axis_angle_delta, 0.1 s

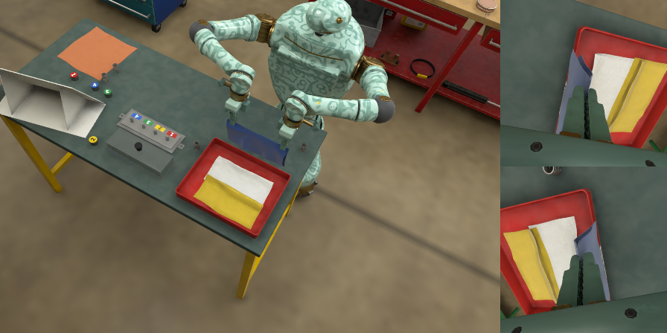R 541 -142 1041, 22 0 -98, -98 1 -22, 2. L 547 76 1041, 20 0 -98, 98 -1 20, 2. Base. Camera 1403 244 2271, -49 -16 -85, -45 89 9

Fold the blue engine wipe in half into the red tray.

right position: 3.5 -0.2 -0.3; rotation: -0.05 -1.00 -0.01 3.4; gripper: 0.1
left position: 3.5 0.1 -0.4; rotation: 0.13 -0.99 0.02 4.1; gripper: 0.2
base: 0.0 0.0 0.0
